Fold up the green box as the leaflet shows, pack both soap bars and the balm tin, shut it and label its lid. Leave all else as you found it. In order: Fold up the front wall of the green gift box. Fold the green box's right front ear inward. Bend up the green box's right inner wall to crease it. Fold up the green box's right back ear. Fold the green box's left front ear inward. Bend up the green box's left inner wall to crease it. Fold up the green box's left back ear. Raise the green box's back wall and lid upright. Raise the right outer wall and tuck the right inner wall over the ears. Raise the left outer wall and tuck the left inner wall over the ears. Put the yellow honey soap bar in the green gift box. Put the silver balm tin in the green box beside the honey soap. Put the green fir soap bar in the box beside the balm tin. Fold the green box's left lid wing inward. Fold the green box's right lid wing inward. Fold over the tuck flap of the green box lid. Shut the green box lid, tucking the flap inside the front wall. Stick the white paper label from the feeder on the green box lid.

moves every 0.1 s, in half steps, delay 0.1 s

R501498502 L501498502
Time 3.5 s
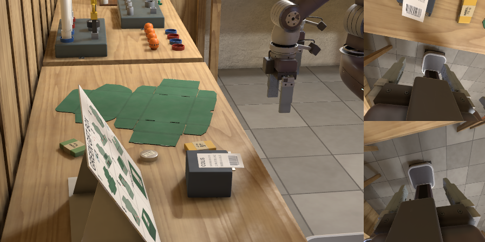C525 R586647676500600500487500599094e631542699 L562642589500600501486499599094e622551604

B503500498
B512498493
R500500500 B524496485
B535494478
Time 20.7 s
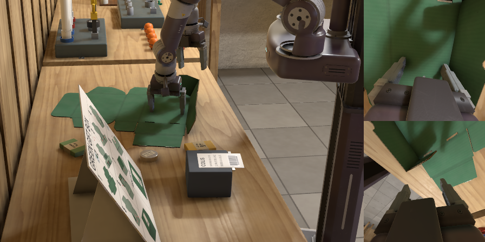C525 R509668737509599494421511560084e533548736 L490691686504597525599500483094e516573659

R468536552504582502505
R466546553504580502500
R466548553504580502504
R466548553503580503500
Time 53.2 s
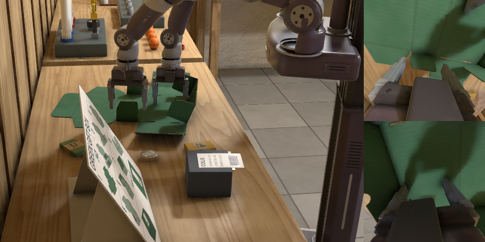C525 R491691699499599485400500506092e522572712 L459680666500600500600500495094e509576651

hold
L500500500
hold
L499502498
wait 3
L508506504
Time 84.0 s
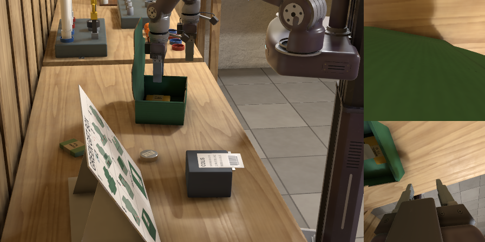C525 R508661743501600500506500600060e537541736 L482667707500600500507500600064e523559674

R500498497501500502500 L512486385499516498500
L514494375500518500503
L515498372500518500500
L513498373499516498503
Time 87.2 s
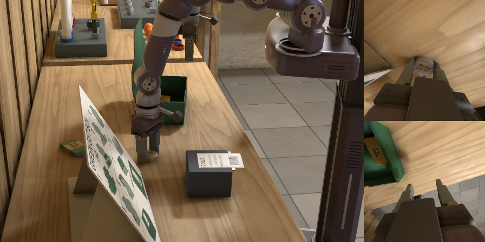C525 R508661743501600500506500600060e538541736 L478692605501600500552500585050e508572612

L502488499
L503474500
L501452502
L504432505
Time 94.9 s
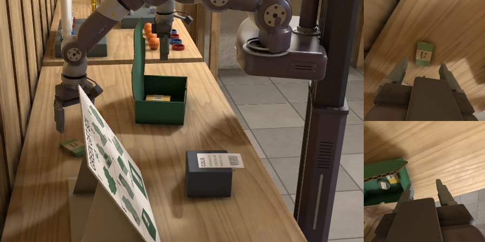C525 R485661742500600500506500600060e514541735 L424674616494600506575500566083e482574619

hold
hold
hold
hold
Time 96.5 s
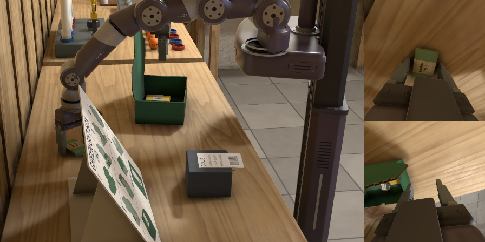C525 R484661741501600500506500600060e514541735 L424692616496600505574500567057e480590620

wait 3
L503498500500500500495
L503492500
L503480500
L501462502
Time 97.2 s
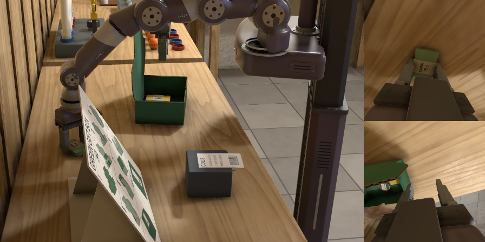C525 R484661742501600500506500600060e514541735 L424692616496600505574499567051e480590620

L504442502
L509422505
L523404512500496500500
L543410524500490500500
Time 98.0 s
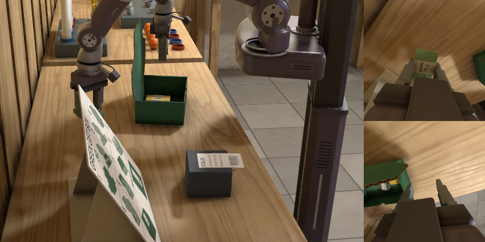C525 R484661742501600500506500600060e514541735 L439665625494600504565501576051e489553626

L538494521
hold
hold
L502498499
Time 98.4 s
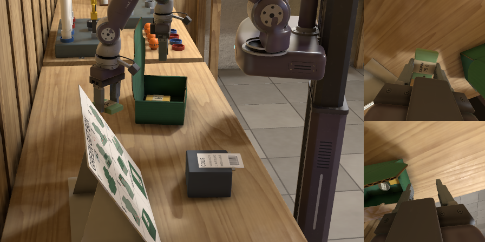C525 R484661742501600500506500600060e514541735 L446665630494600504561500579051e491551628

B496498503
B486491511
B474482520
L511492504498500501500 B465476527
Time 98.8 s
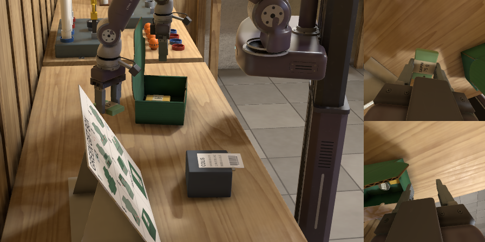C525 R485662741501600500504500600060e516541735 L448665628495600505560499580051e495551628

B463475528
B469479524
B481487514
hold
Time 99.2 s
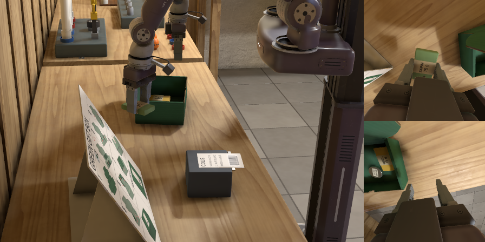C525 R498661742500600500496500600060e527541738 L471664627493600503553501585051e515551629

hold
hold
hold
hold
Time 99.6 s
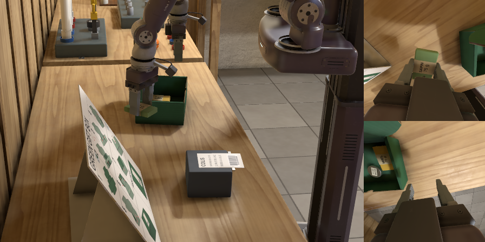C525 R497662741501600500496500600060e528541738 L470665626495600504553500585051e516551629

hold
hold
hold
hold
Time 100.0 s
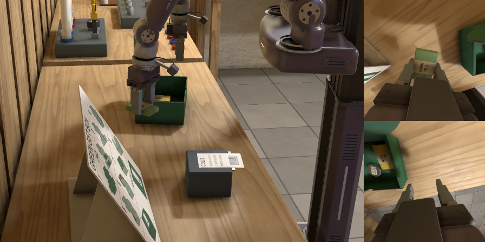C525 R498661742501600500496500600060e528541738 L472665627494600503552500585051e517551629

hold
R500500487494468508503 L525488537500490500500
R494502474484436515505 L545482571500480500500
R493502472481426518500 L553486591500476500500
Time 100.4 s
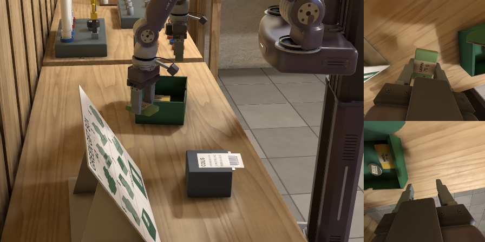C525 R497661740499600498486502599063e528541738 L473664629494600503550500587051e517549631

R493502472481424518500 L553494596500472500500
R493504469483424517500 L537498599500472500500
R493504467481424518505 L514498602503474500500
R495510465481424518500 L496500606503472500500
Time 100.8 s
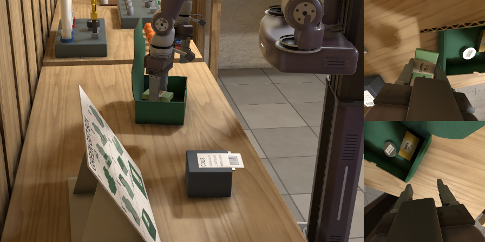C525 R495662734492598481434509575065e530543740 L483662650493600501531501595051e522544645

R496516467481426518500 L486502607500472500500
R498522468481426518500 L481518600501476502500
R499524470481430518500 L484542585503480500500
R499516480489456512500 L490574552503488500500
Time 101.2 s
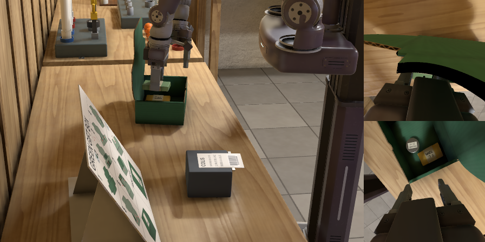C525 R494666726494593463403504526070e529551742 L481664673493600500512501599051e521549660

R501504492495484504503 L497596518
L500592500
L503574497
R503498500 L503552497
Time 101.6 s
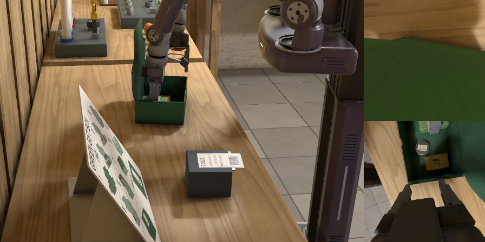C525 R494668724498591458400500506073e527555743 L479683679494600500507500600051e516565666

L502532499501500502510
L502514499
hold
hold
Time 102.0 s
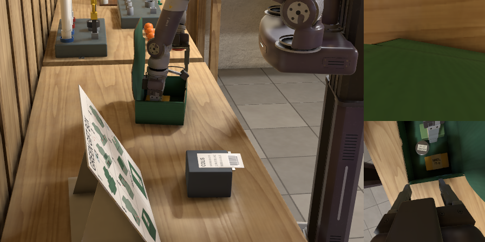C525 R494668724498590458400500506073e527555743 L479691679493600501506500600061e514572666

L502496499
L502482499499500498500
L502460499
L502428499499500496500
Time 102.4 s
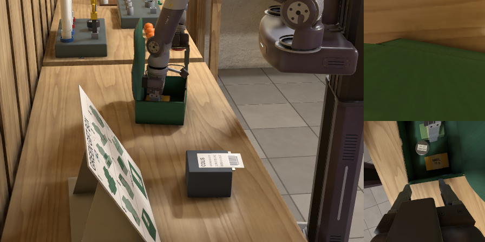C525 R494668724498591458400500506073e527555743 L479687679494600500506500600061e515568666

L502402499499500493500
L503404497500498490500
L503420497499500493500
L502430490502506499500
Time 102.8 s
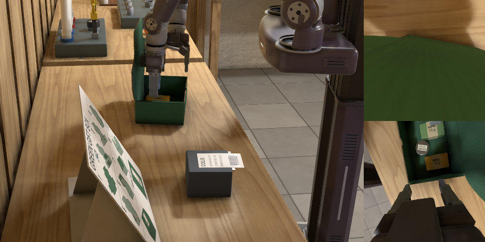C525 R494668724498590458400500506073e527555743 L479669679498600500506500600061e518557664

L506438482505512506503
L507456474507518512500
L508474468508524516505
L508490462511528520500
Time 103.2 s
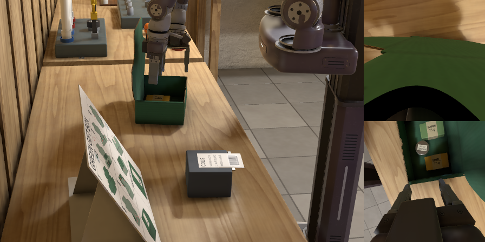C525 R494668724498590457400500506073e527555743 L480658675492600505517497598067e524545659

L508500460512530521503
L510502458510532522500
L509500457510532522503
L506498457512532524500
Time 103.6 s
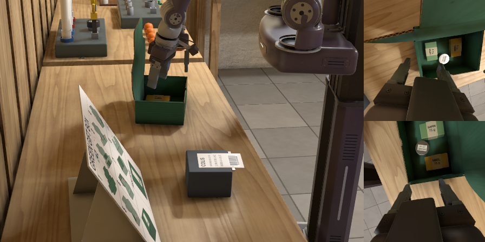C525 R494668724498590457400500506073e527555743 L481658666478596516540494592073e528542650

L504496458512532524503
L502492458512532524500
L499490457510532522503
L496490457510532522500
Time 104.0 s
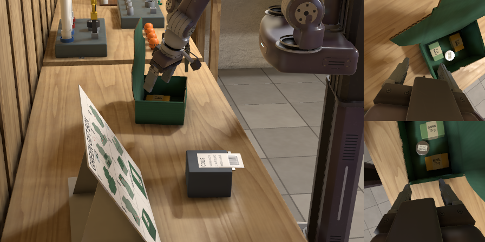C525 R494668724498590458400500506073e527555743 L481656656466589531561495579079e541548639

L496488460510530522500
L499492473505520516500
hold
hold
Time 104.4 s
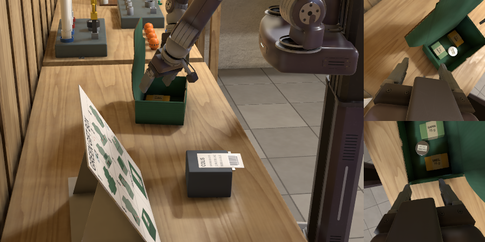C525 R494668724498591458400500506073e527555743 L480655649461582543575501566080e546554631

L503498503
hold
hold
hold
R503498500
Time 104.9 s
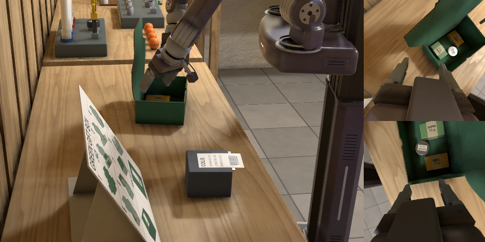C525 R494668724498591458400500506073e527555743 L480655649462582543575501566080e546554631

L503498500
R503498500
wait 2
R497510500 L484504503502500499500
R492524499 L467510507
R493532501 L460510512
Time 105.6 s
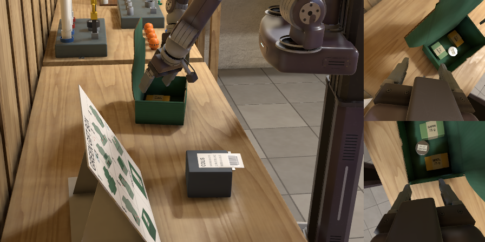C525 R494669724498591458400500506073e527556743 L479655649462582543575500566080e545554631

R498530501501500502500 L465506518
R504520502 L475500523
L481498528
L493500529
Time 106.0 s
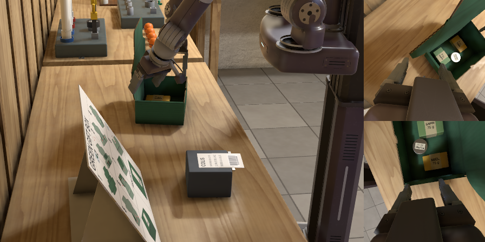C525 R492673724497590457400499506072e525560744 L471657654462582543575500566080e538558634

L503498526
L517498517
R504520499 L529500513e517490505
L540502514e521490504
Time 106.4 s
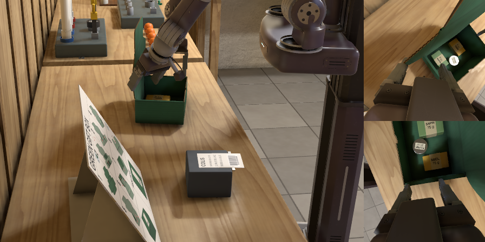C525 R492673724497590456400499506072e525560744 L471656657461582543574500567080e540557635

Re497512493 L544504516e525490505
Re499512493 L546504525e525488508
L545502533
L536500541
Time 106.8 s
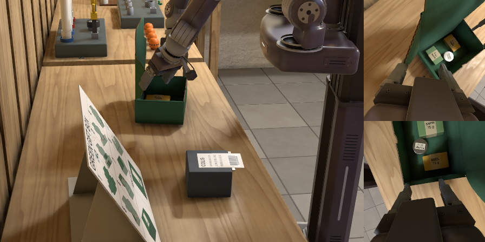C525 R492673724497590457400499506072e525560744 L482656661461582542574501567080e547554637

L524500542
L511500545
L499500547
L487500547
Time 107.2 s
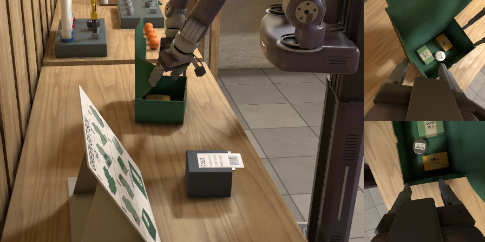C525 R492673724497590456400499506072e525560744 L486657668462582542574500567080e550554640

L477500545
L464500542
L453498538
L449498529
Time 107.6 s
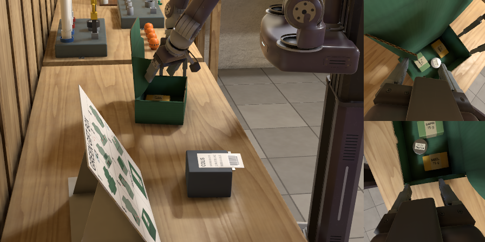C525 R492673724497590456400499506072e525560744 L481657678462582543574500567080e545555645

L447498520
L453498512
L463498505
L476496502
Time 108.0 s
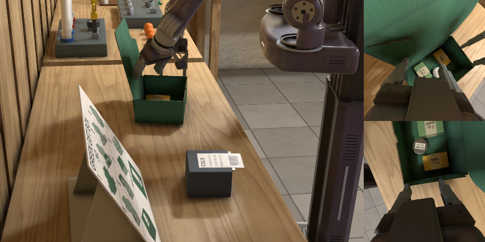C525 R492673724497590456400499506072e525560744 L470657683463582543575499566079e535557648

L492496499
L527498496
L561498489
L572498480
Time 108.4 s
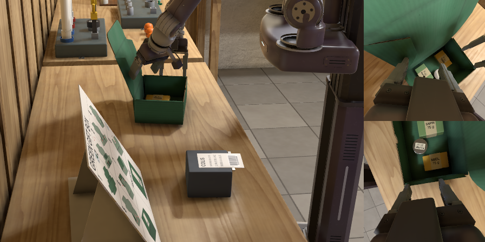C525 R492673724497590456400499507072e525560744 L473656682462582543574499567080e541556647

R504514499 L564502471
R503488500 L548504458
R503458500504500499500 L538502446
R498442504501510502500 L534500437
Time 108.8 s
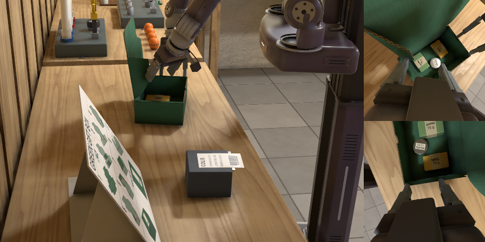C525 R492671724497590457400500507073e527556743 L484656674462582543575500567080e550554642

R498446510497522503500 L528500433499506498497
R494452512494528502500 L524502447493530498500
R491458515494528502503 L517504463486558496500
R488472517494528502500 L514506470485570494500
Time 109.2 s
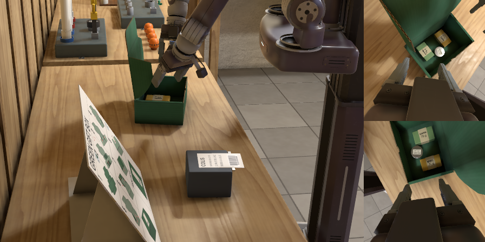C525 R491660726490589456402498520073e532549744 L489656663466583545581501559077e550553637

R487486516494528502500 L514514473484570493495
R491492515494528502500e506494511 L510550490485566494500
R494494515495530504500e506494511 L506580508486560496500
R493494516494530505500 L503560510492536499500
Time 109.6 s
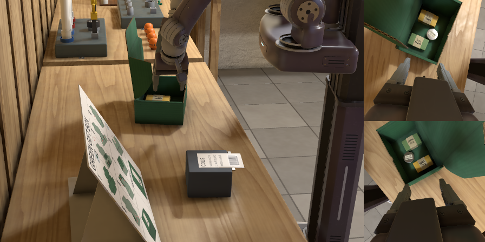C525 R489656729478587456409498541076e535546747 L491661659495589546599501510072e538556635

R491492518493530503503 Le450492505
R493490516494530502500 L504500502498500501500
R494492515495528504500
R493494516495528504500
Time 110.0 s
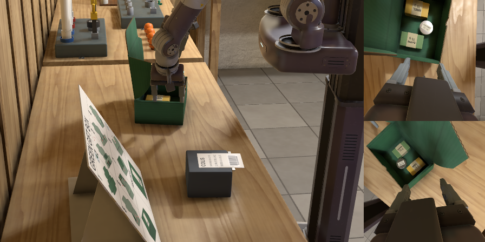C525 R486654733466584458421499561079e538545748 L491669660503591542600500494072e533563636

R490494516494528502500
R495496509496518501500
hold
hold
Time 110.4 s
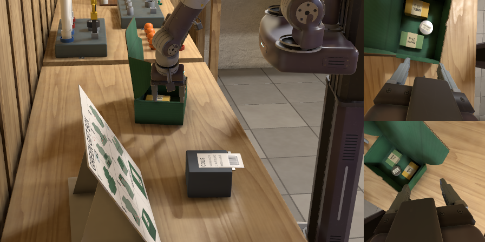C525 R484653736457582462434500575079e540545749 L491669660503591542600500494072e533563636

hold
R473504499 L497510500
R445510499 L491524502
R444510494 L491532502
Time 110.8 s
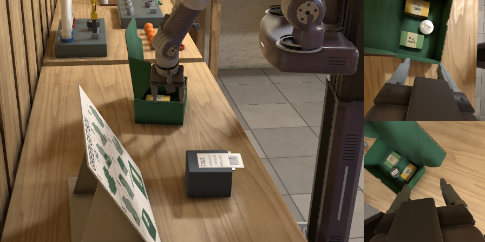C525 R478654736457582462434500575079e536547748 L490672660503591542600500494072e531565636

R457506488501500502500 L497530500
R472500479 L503522497500500500500
R480498472 L506522498
R487500472
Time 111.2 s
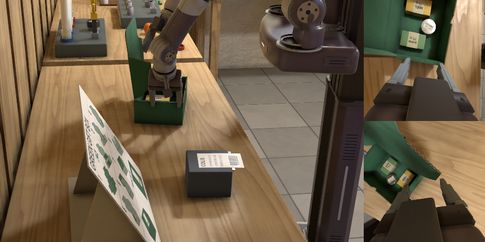C525 R472655733457582462434500575079e533550747 L489674661503590544600500494071e530567636

R498500476
R513498481
R527500483
R536502481
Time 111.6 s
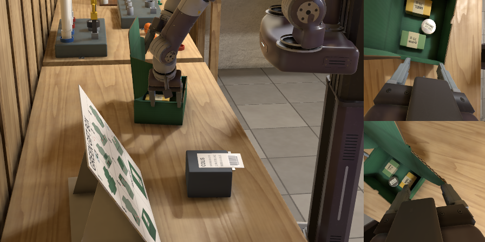C525 R474655729456582463434499576080e534549743 L489674661502590544600500494071e530568636

R542502476
R544502469
R542504460
R531504456
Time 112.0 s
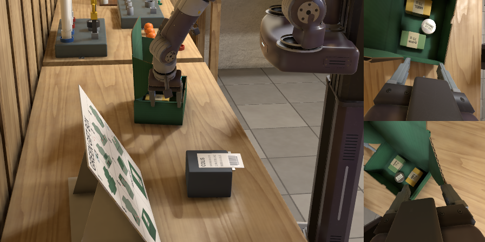C525 R483655724456581463435499576079e540547740 L489674660502590544600500494071e530568636

R519504454
R506502454
R493500454e493498475
R481500454e483500475
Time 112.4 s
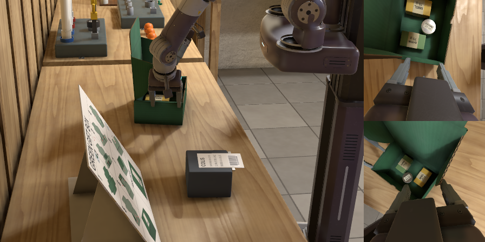C525 R485655716456582463434499575079e542547736 L489674661502590544600500494071e530568636

R470502457
R460502463
R449498469
R444498479
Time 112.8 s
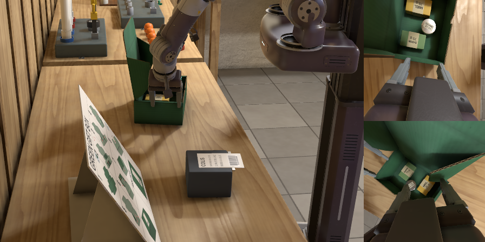C525 R477655706457582462434500575079e536549730 L489674660502590544600500494071e530567636

R443500487
R451498494
R460496499501500502500
R474498500
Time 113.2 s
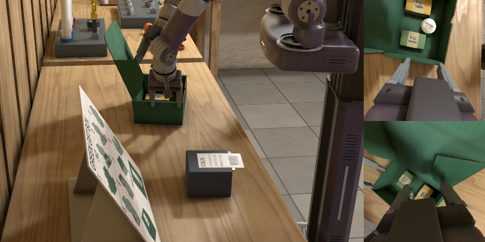C525 R467656704458582462434500575078e530551729 L489674660502590544600500495071e530567636

R493498501
R530498502
R562498504
R574500509
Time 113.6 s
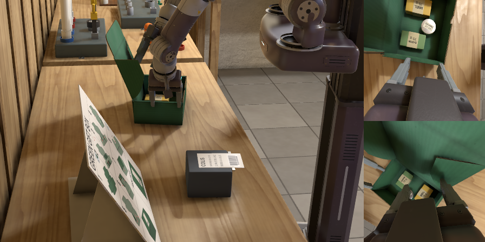C525 R472655705456582462434499575079e534550729 L489674661502590544600500495071e530567636

R570502520
R556502534
R543502547
R535504559
